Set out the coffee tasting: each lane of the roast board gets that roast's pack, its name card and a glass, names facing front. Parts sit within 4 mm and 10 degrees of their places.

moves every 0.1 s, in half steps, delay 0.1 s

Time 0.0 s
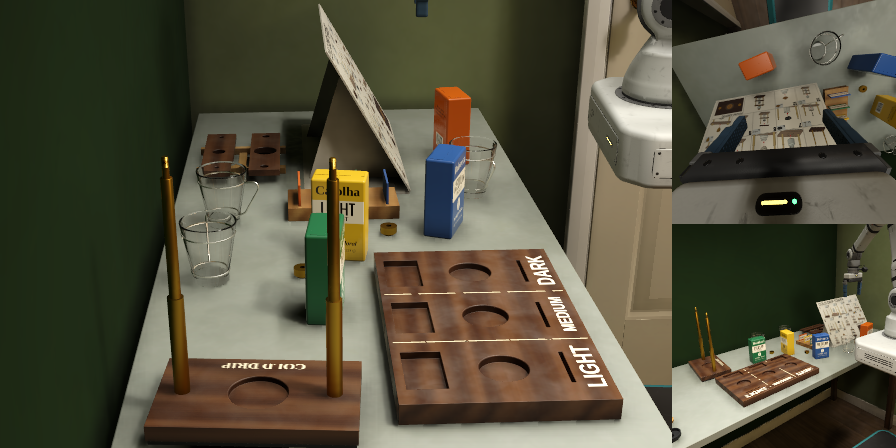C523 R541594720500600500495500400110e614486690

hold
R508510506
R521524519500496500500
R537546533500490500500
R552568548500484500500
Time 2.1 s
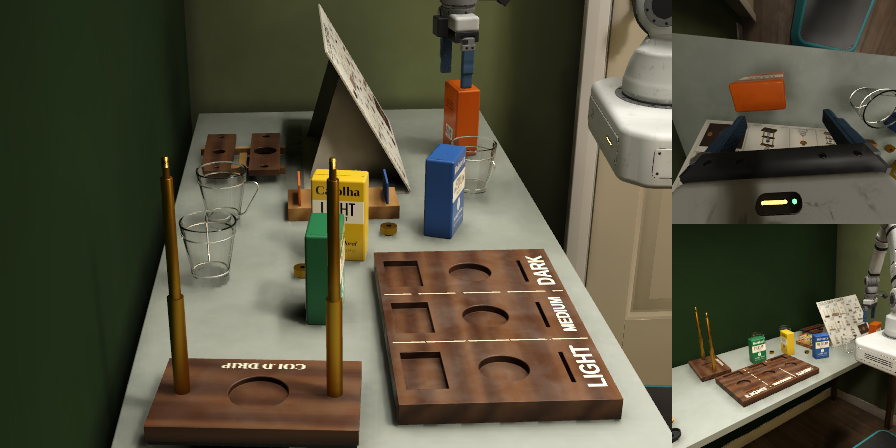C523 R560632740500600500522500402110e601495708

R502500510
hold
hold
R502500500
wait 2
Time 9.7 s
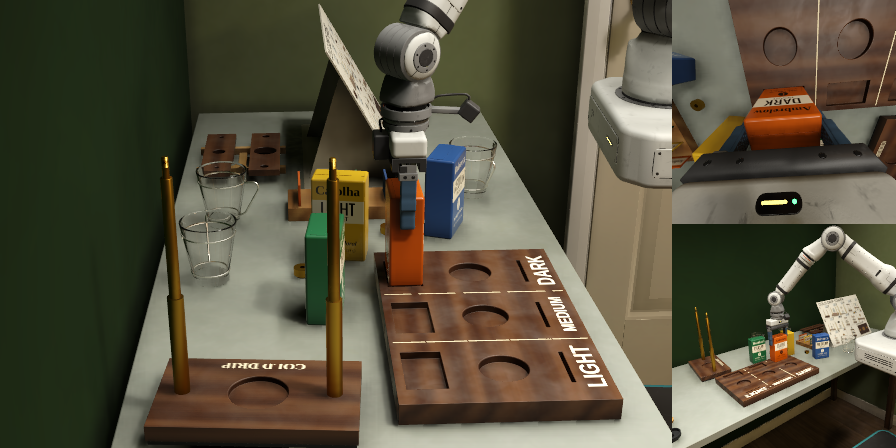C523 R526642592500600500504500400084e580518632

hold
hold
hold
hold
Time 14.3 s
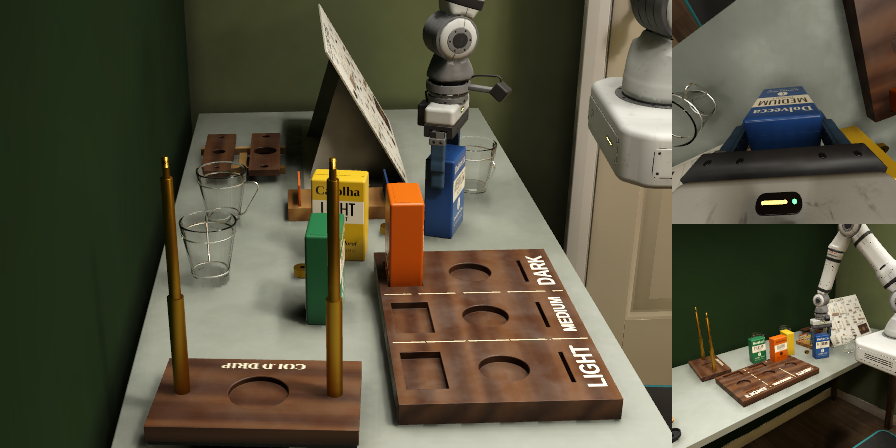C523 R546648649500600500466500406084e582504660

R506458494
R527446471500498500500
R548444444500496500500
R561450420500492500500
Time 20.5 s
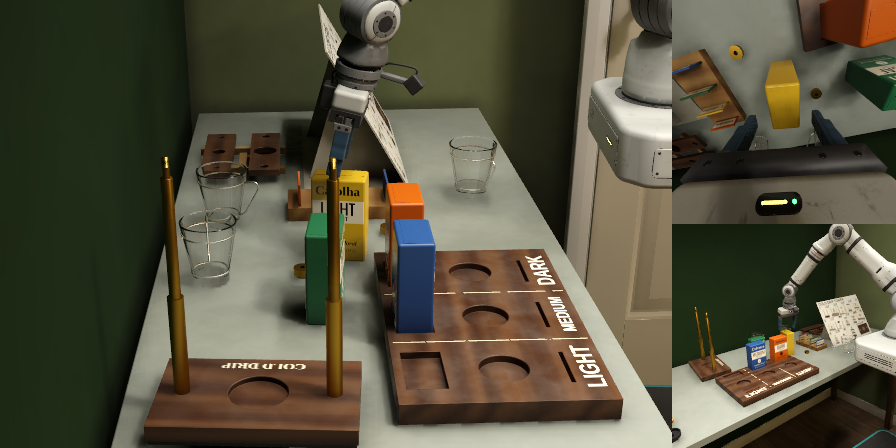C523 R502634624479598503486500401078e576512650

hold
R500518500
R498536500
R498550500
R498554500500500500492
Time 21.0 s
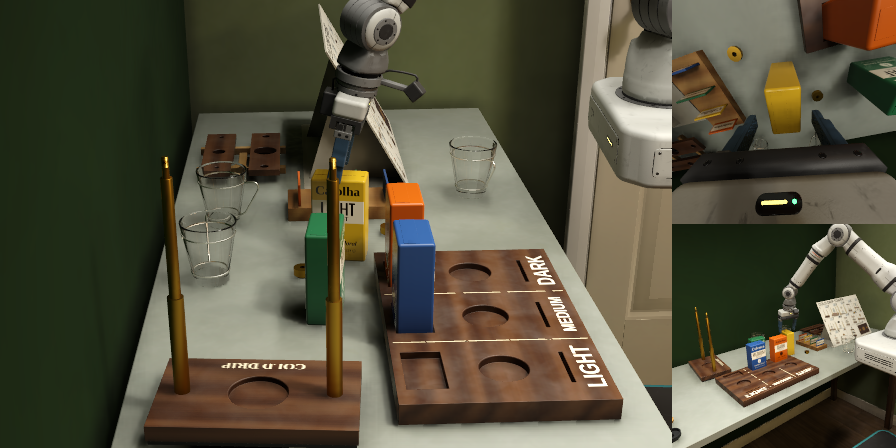C523 R502638624479598503486500401078e574514649

R500546500
R500532500500500500492
R500514500500500500492
R500504500
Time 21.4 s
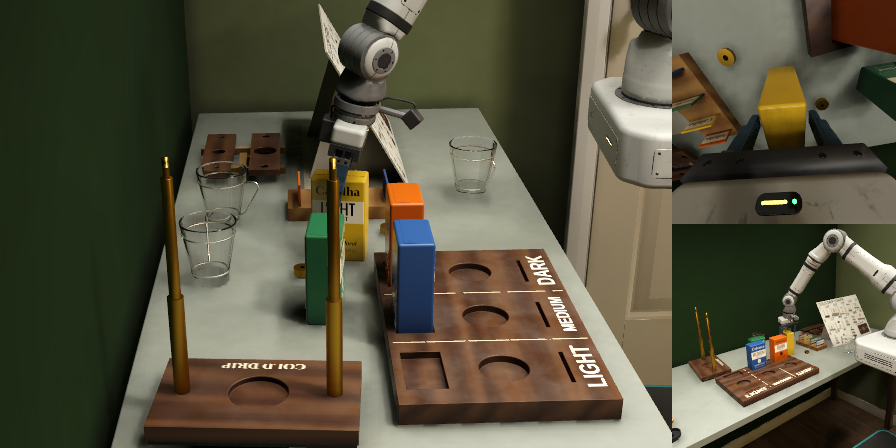C523 R502648624480598503486500401070e570520647

R500500500500500502492
hold
R500498500500500500492
hold
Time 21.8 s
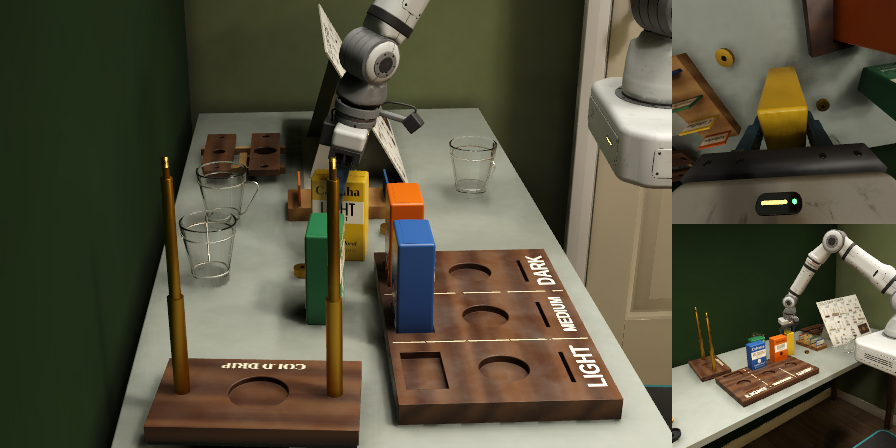C523 R502649624479598503486500401054e570520647

R500500500500500500492
hold
R502500500500500500492
R500496500
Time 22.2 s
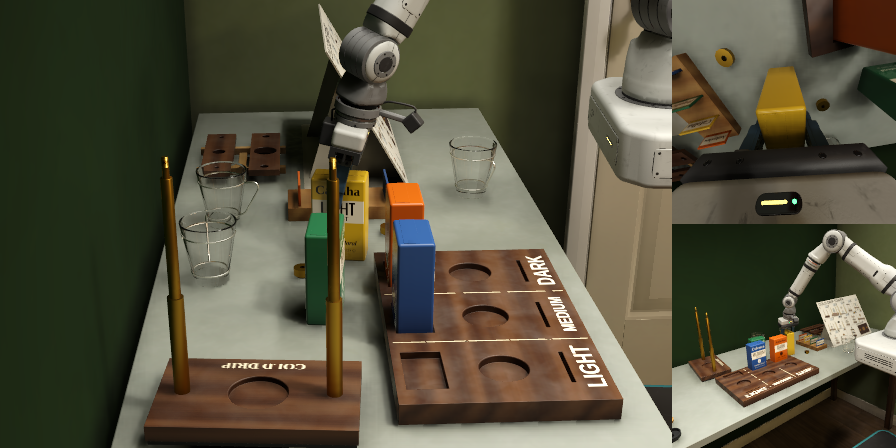C523 R502649624479598503486500401048e570520647

R500478500
R500452500
R502420500
R502394500
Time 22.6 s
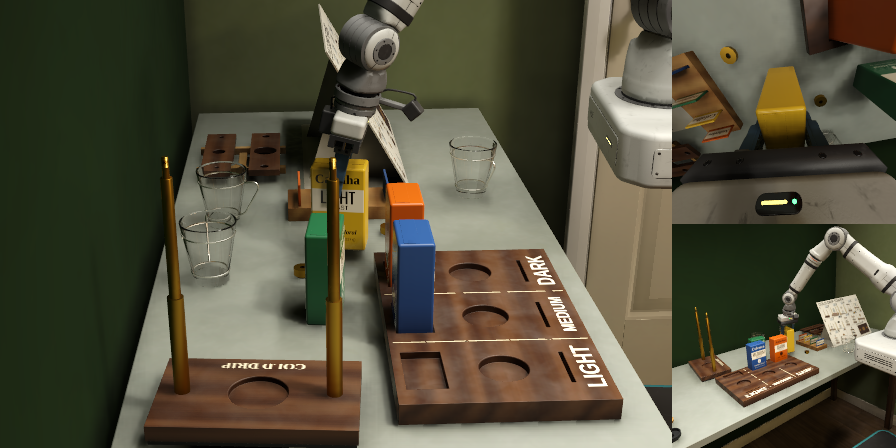C523 R502642624479598503486500401048e572517648

R500380494500496500500
R497380484500492500500
R487390456500478500500
R482406427500464500500
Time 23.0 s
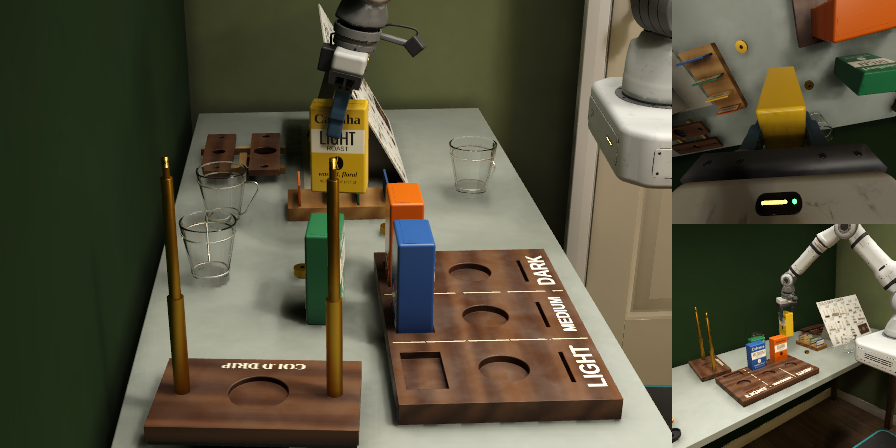C523 R501617622479598502490500400048e582506652

R481428401500454500500
R486446387500446500500
R494462380500444500500
R502472376500444500500
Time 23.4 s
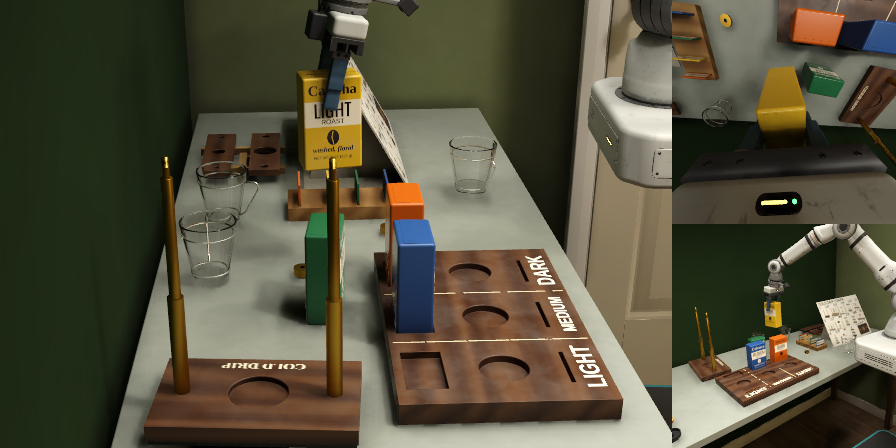C523 R497603600480598495527500404048e584507646

R510482374498444500500
R518488375498444500500
R526494375498444502500
R534498377498444502500
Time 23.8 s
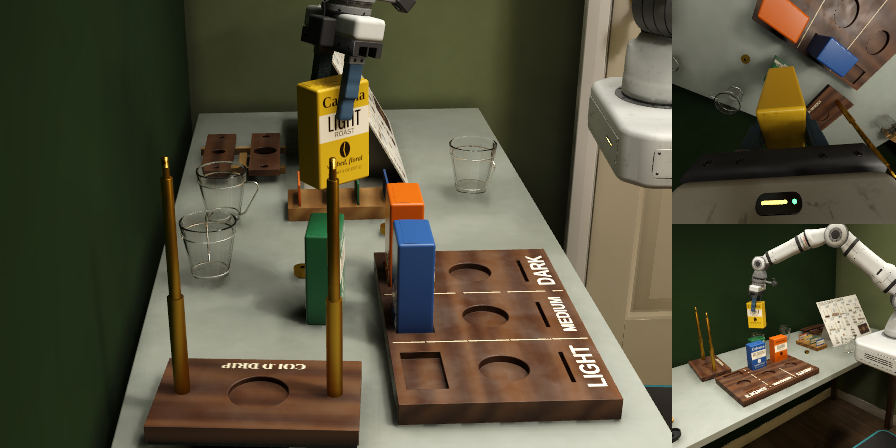C523 R500599572485598487564500423048e582515635

R544504381500444500500
R550510386500444500500
R558518390498444500500
R563528394498444500500
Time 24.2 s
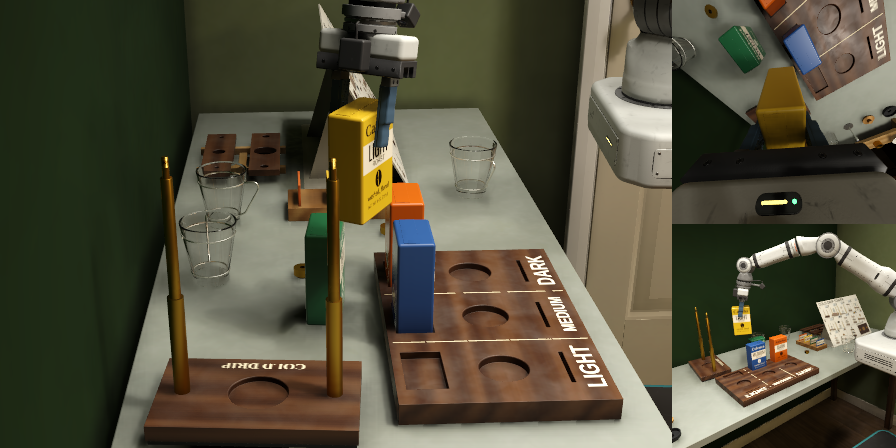C523 R510601546491598481590500457048e581525622

R567544404500446500500
R565562418500450500500
R552582442498462500500
R537594463498474500500
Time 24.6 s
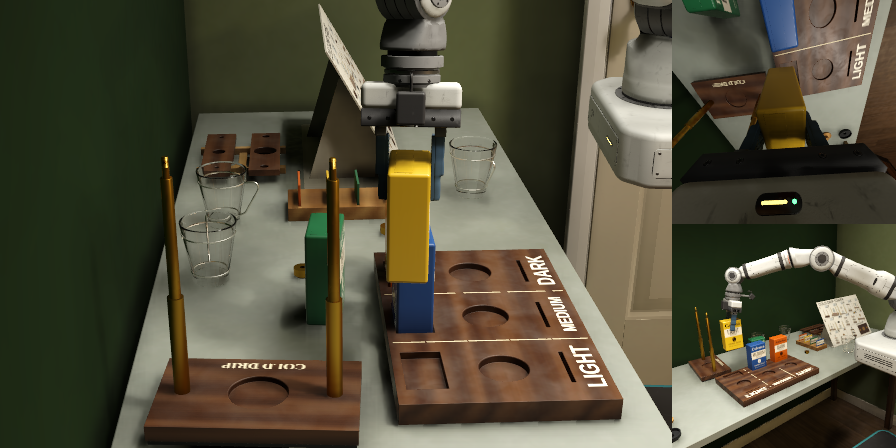C523 R524612527499598479600500495048e583537610

R519592483500488500500
R506582494
R500560502
R498538504
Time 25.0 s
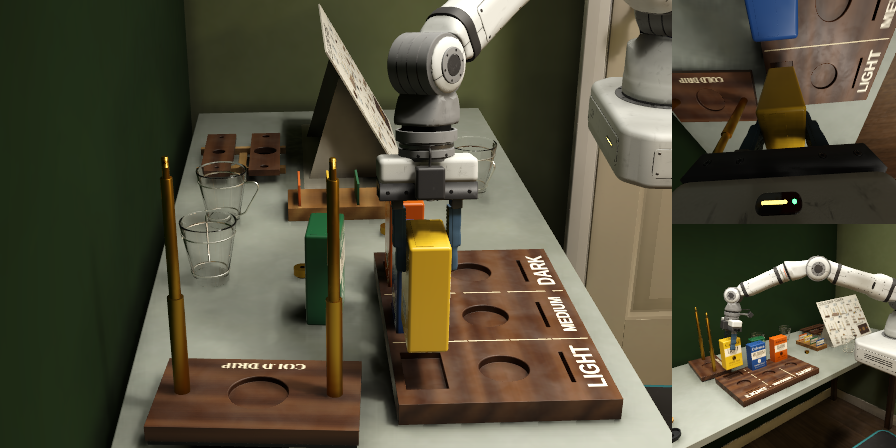C523 R527632523501598479600500503048e583547605

R500516502
hold
hold
hold
hold
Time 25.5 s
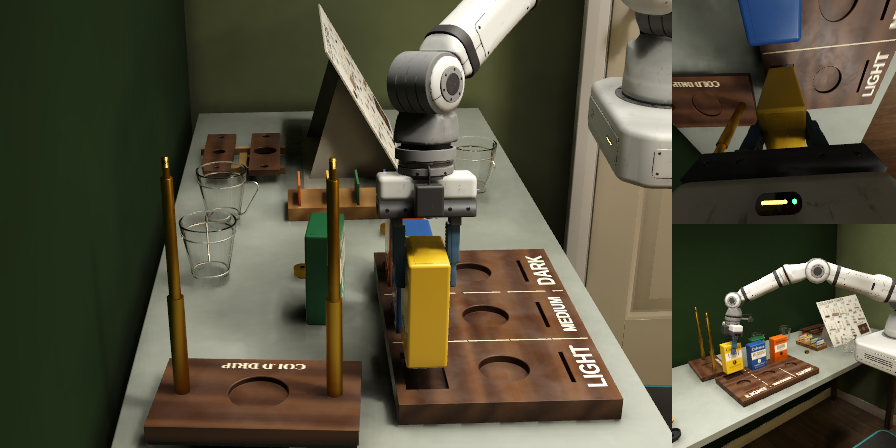C523 R527635523501598479600500503048e582549604

R500514498
R502528494
R502526494
R502514498
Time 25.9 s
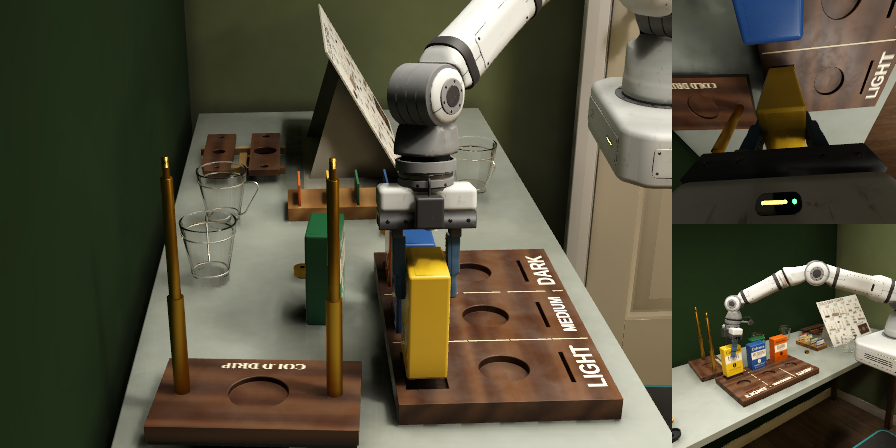C523 R527640522501598479600500503048e582551604

R502510502
R500514502
hold
hold
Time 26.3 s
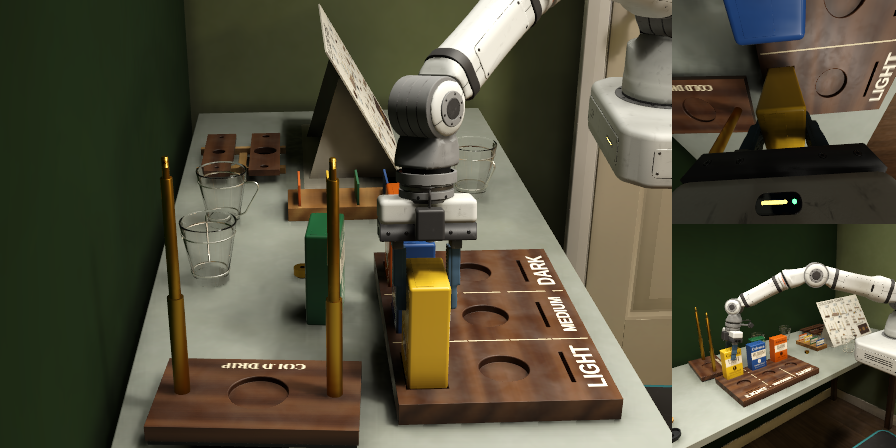C523 R527643522501598479600500503048e582553603

hold
hold
R500504500
R500508500500500500520
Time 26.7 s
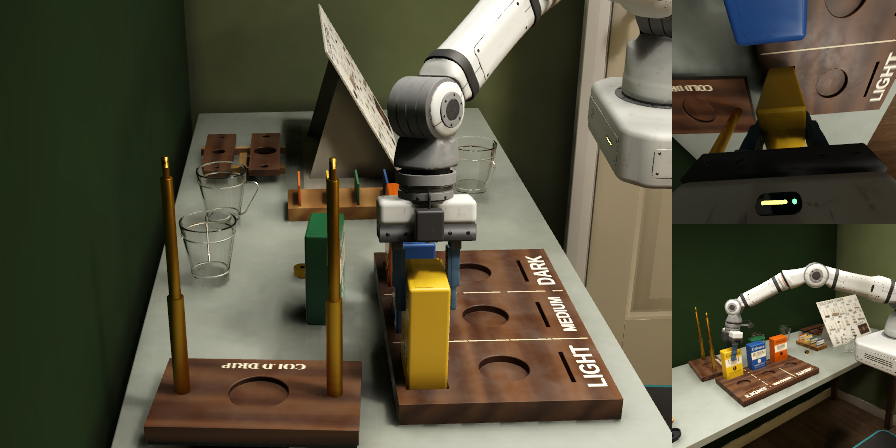C523 R527643522501598479600500503048e582553603

R502506500
hold
hold
hold
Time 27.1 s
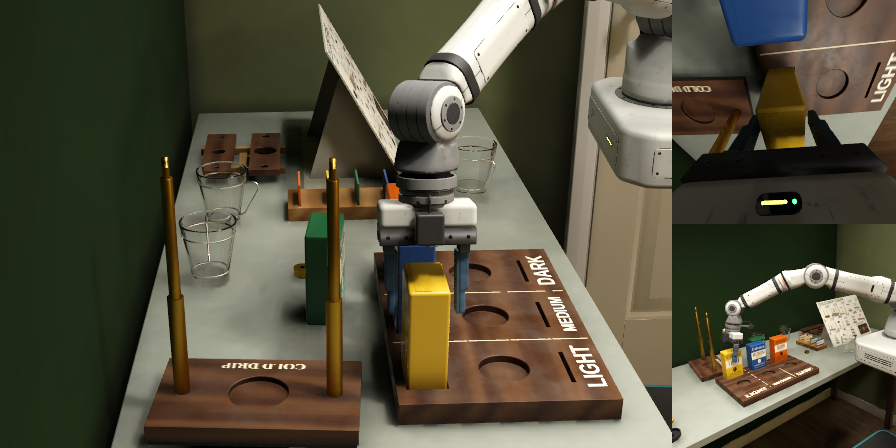C523 R528644522501598479600500503068e582554603

hold
R500496500
R500476500
R500454500
R500438502
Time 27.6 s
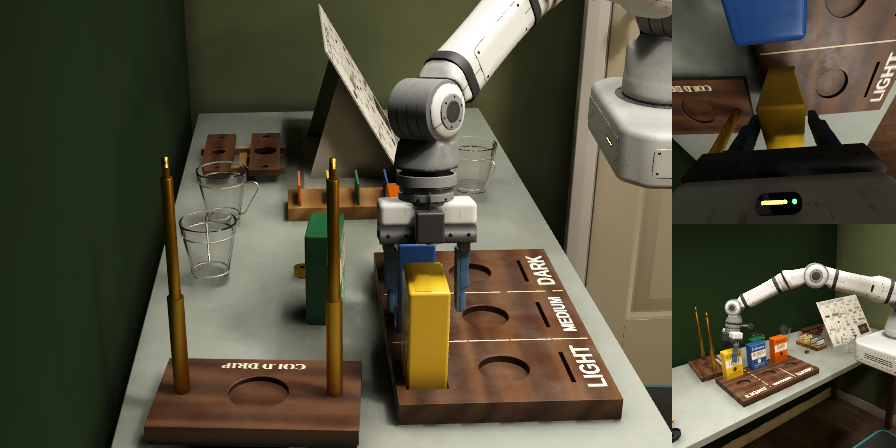C523 R527642522501598479600500503068e582553603

R500438506500500500528
R495450524
R490466548500504500500
R481478581502512500500
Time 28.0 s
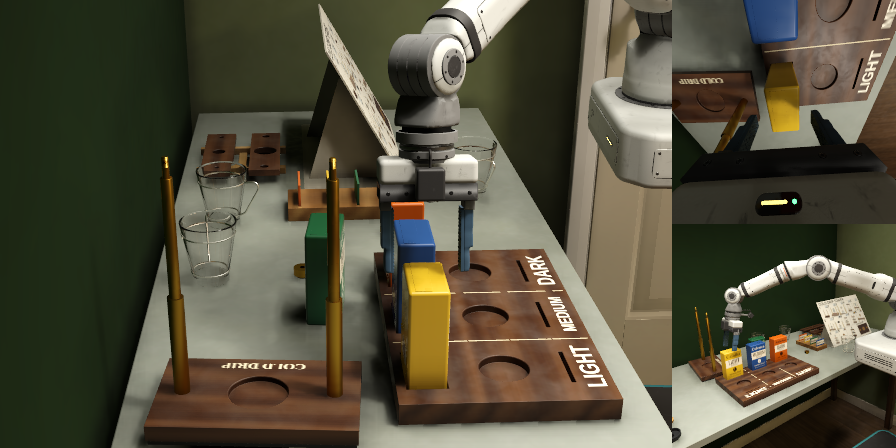C523 R527630525501598479600500503080e583545606

R476484609504520500500
R474488623504530500500
R472492629506538498500
R472496631506542498500
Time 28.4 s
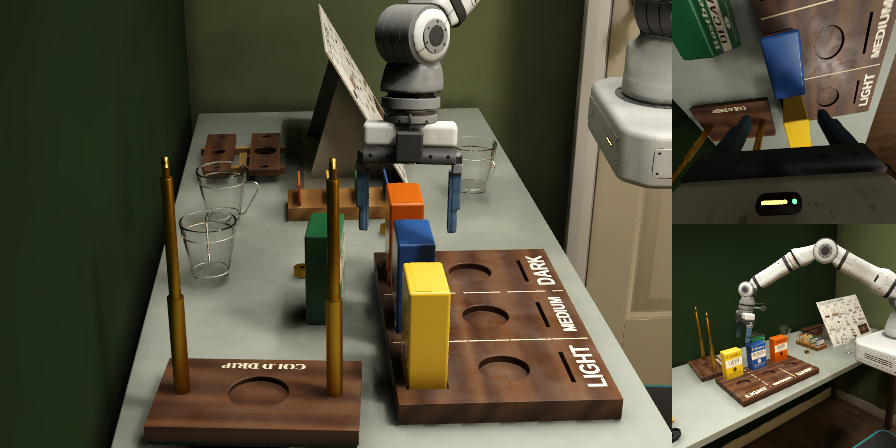C523 R522626546497598481599500488096e583528618

R470500631506544498500
R472500631506544498500
R472500629508542496500
R472502629506542496500
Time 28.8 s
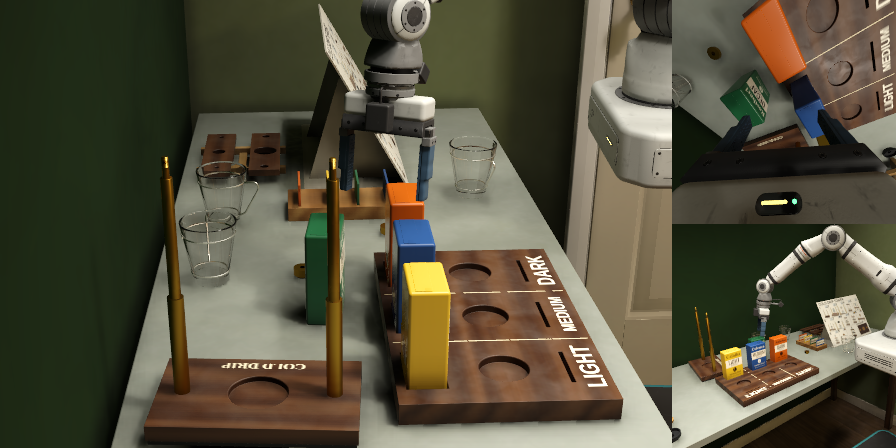C523 R516626575493599486590500457096e582517631

R472504631506544496500
R474504631506544496500
R474506629506544496500
R472508629506542496500
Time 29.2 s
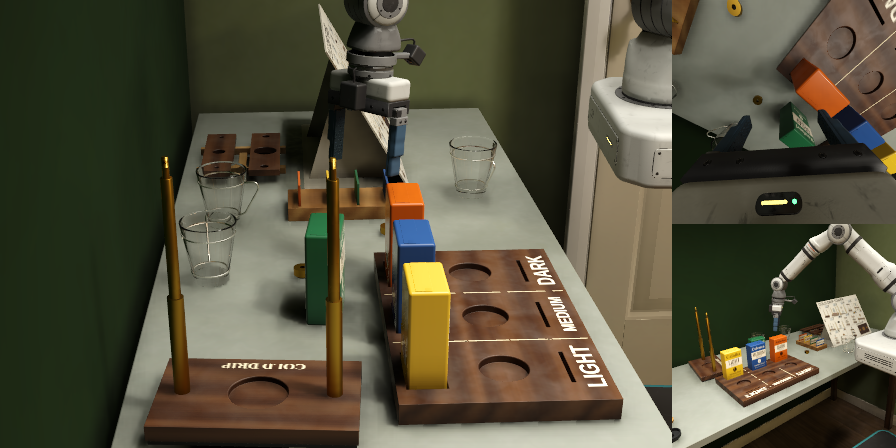C523 R511626603493599492571500430096e580511644

R472510629504542494500
R474514629504542494500
R474518629504544494500
R474524627502544494500
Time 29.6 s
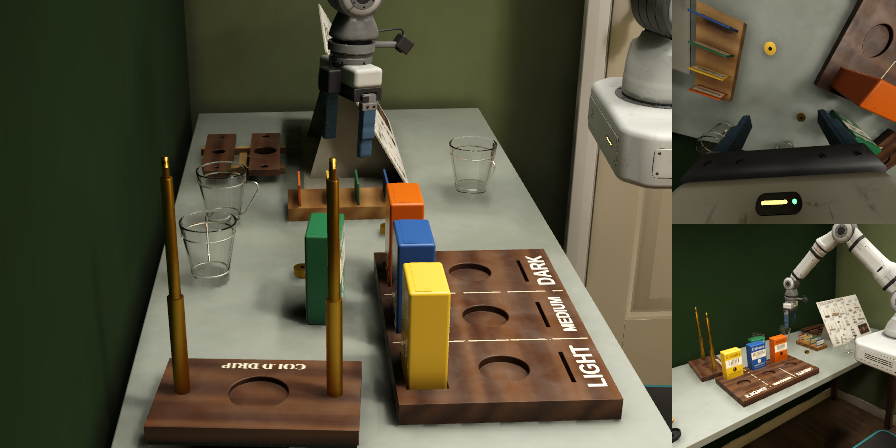C523 R505628631495600497546500411096e576510656

R474532625502542494500
R476546617502538496500
R479558605502532496500
R485568578502520498500
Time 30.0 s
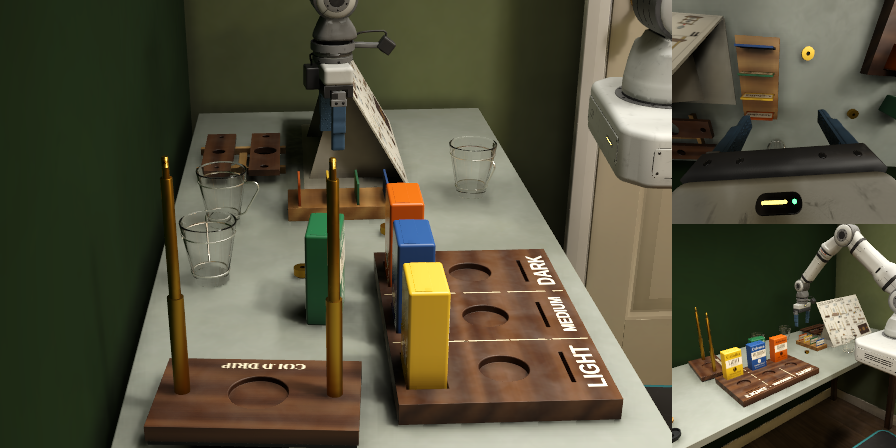C523 R499636658499600499515499401096e569514668

R490572548502510500500
R495560520502504500500
R498542506
R500520500
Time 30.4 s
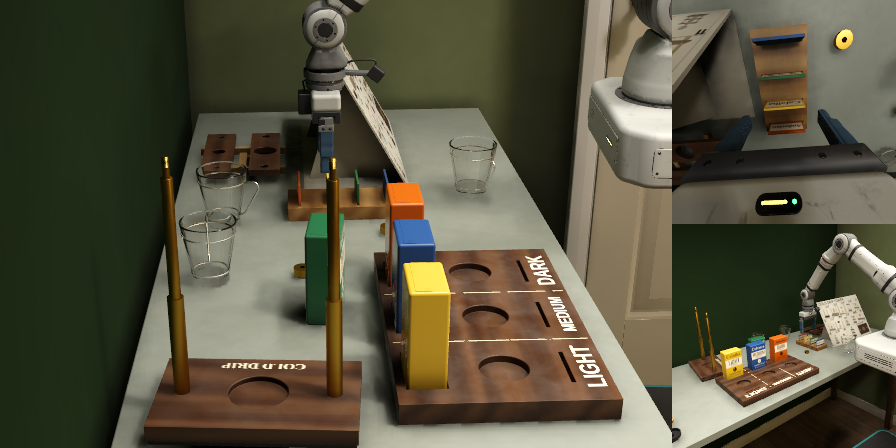C523 R497650670500600500505500400096e561523674

hold
hold
R500500500
hold
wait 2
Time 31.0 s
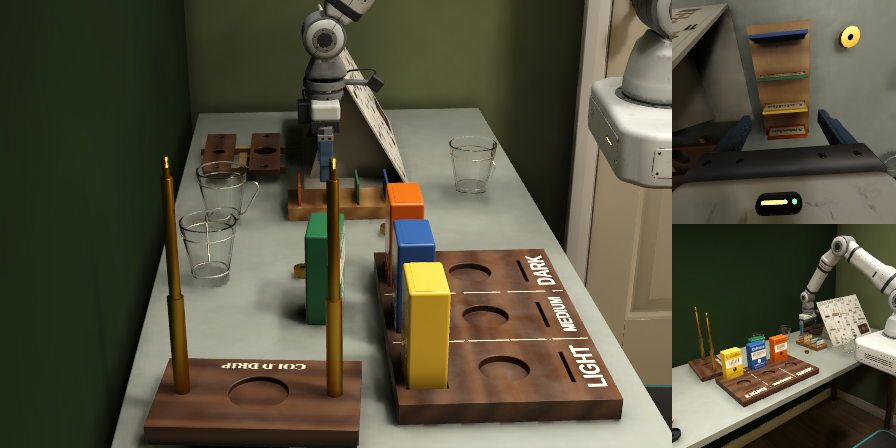C523 R497653670500600500505500400096e560525674

R504524498
R504546498
R504552498
R502540500500500500492
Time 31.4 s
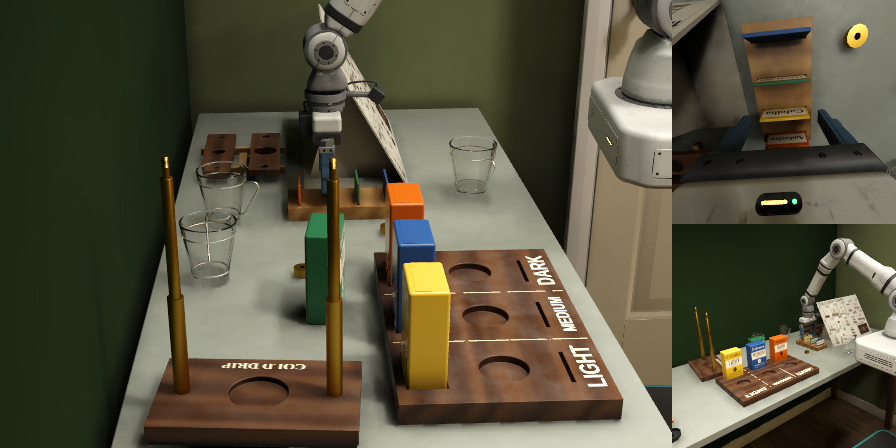C523 R498659670500600500505500400096e558528673

R502522500
hold
R500498500500500502492
R500498500
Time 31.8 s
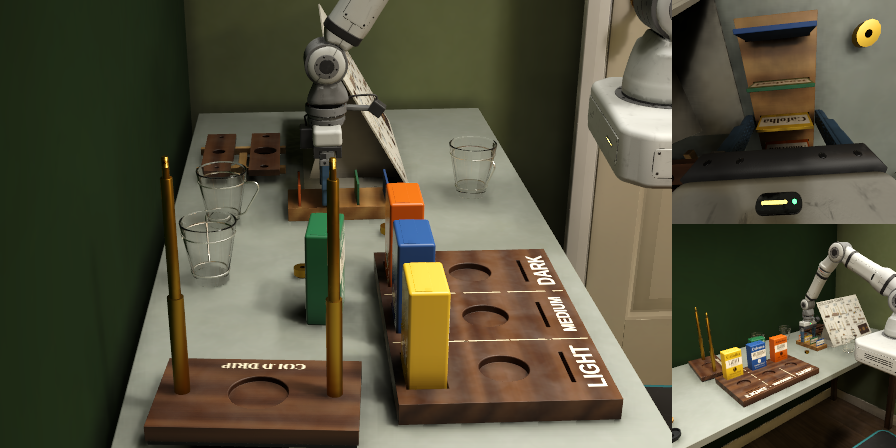C523 R498664670500600500505500400083e555531673

R500500500500500500492
R500500500
R500498500500500500492
hold
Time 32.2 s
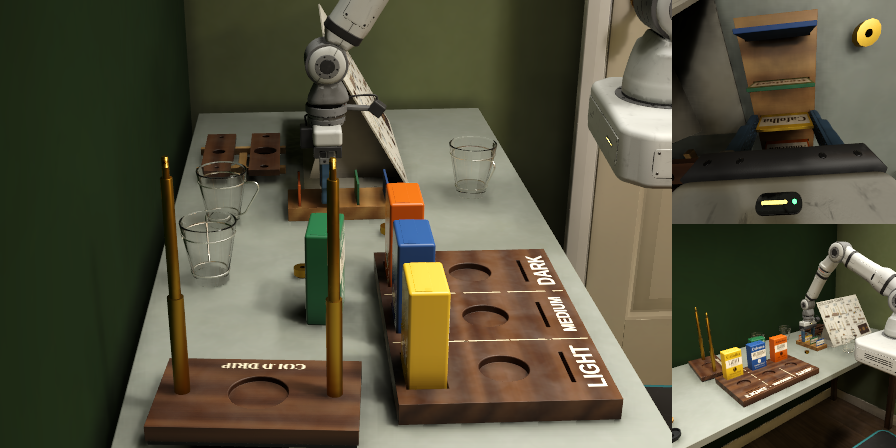C523 R498664670500600500505500400070e555531673

R500500500500500500492
R500496500
R500476500500500500492
R502452500
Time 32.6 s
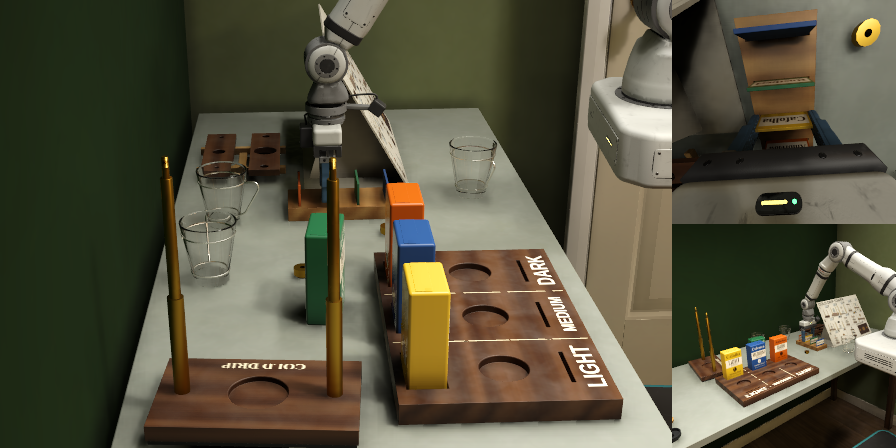C523 R498663670500600500505500400069e556531673

R512428492
R525416479
R548420454
R570438430
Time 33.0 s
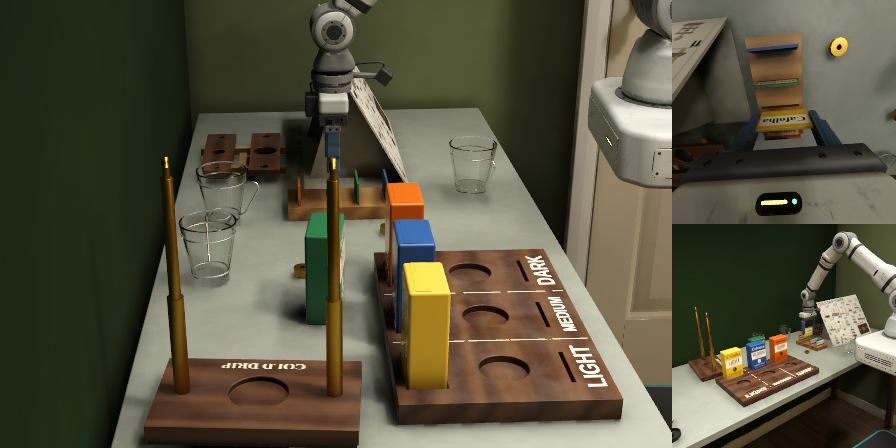C523 R501647667499600500505500400069e563521672

R581458415
R583474407
R581486401
R581492397498502498500
